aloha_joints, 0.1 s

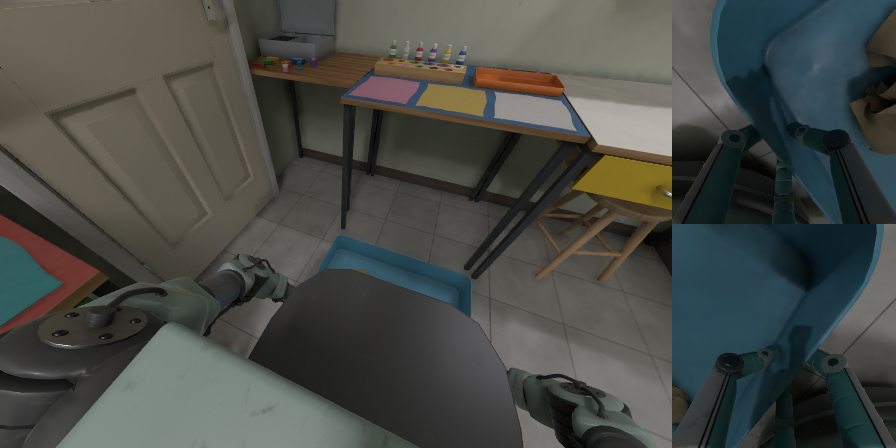R joints 40 25 -113 61 -138 41 57, 332 -226 91, 0 0 -100, -100 2 0, 12, tips 0 -14 147, 12 7 148, -13 7 147. L joints 40 23 -114 59 -136 41 54, 339 206 90, 0 0 -100, 100 -2 0, 12, tips 0 13 147, 12 -7 147, -13 -8 147. Torso joints 12. Base. Head 22 48. Camera 97 29 1046, 62 25 -75, 37 -93 0
[0.703, 0.393, -1.985, 1.031, -2.371, 0.714, 0.946, 0.08, 0.000, 0.013, 0.147, 0.012, -0.007, 0.147, -0.013, -0.008, 0.147, 0.692, 0.440, -1.972, 1.067, -2.403, 0.710, 0.986, 0.09, 0.000, -0.014, 0.147, 0.012, 0.007, 0.148, -0.013, 0.007, 0.147, 0.012, 0.000, 0.000, 0.000, 0.383, 0.837]

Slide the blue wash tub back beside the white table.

[0.703, 0.393, -1.985, 1.031, -2.371, 0.714, 0.946, 0.00, 0.000, 0.012, 0.147, 0.007, -0.004, 0.147, -0.008, -0.005, 0.147, 0.692, 0.440, -1.971, 1.066, -2.403, 0.709, 0.986, 0.00, 0.000, -0.009, 0.147, 0.006, 0.003, 0.147, -0.008, 0.004, 0.147, 0.012, 0.000, 0.000, 0.000, 0.381, 0.838]
